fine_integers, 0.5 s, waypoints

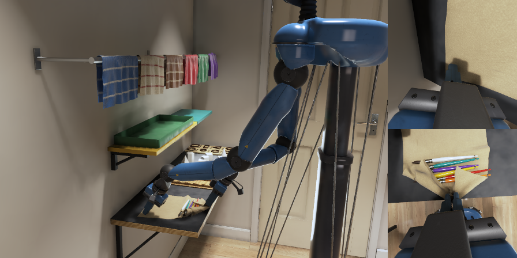R 390 9 801, 50 -1 -87, 9 -99 6, 8. L 649 123 776, 49 -7 -87, -86 14 -50, 0. Base. Camera 106 1441 1468, 24 -95 -22, -97 -25 2
38954,886,80099,30026,1531,7965,835,64882,12334,77619,-17842,20890,-5521,0,0,0,0

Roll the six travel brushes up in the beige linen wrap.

38693,928,78338,29995,998,8135,4541,64905,12339,77581,-17841,20889,-5518,0,0,1,1
